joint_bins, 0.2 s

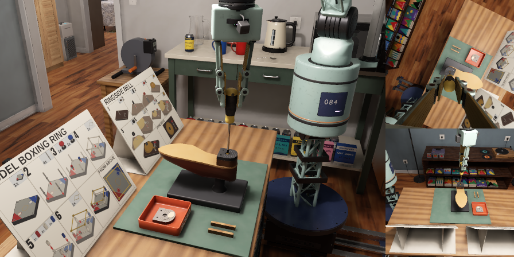R joints 41 41 82 0 58 142, 697 -572 1161, 0 0 -100, -5 -100 0, 32. Torso joints 229. Base. Camera 1602 -733 1505, -90 5 -43, 6 100 1

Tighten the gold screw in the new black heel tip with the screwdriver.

128 128 129 128 126 183 0 128 128 128 128
